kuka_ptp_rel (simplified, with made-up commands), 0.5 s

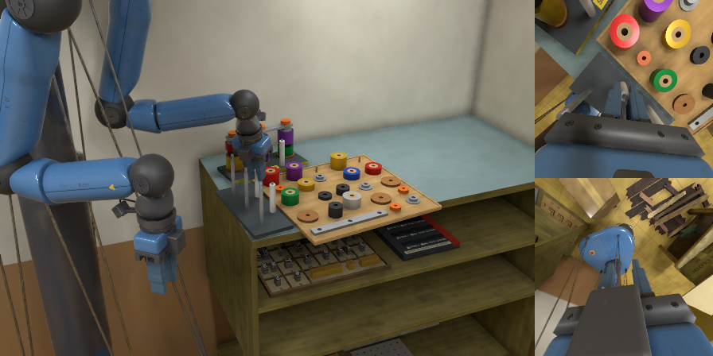R joints 9 -31 135 0 -104 0, 239 -239 124, 0 0 -100, -15 -99 0, 30. L joints 12 -24 122 -12 -91 -121, 297 310 82, 8 23 -97, 95 -32 0, 15. Torso joints 834. Base. Camera 623 -1094 808, -19 87 -46, 98 20 -1

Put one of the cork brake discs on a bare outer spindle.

R: PTP_REL {A1 0.05, A2 -0.01, A3 -0.01, A4 0.01, A5 0.02, A6 -0.05}
L: PTP_REL {A1 -0.06, A2 0.03, A3 1.46, A4 -0.03, A5 -1.48, A6 -0.26}
L: GRIP(67.3)
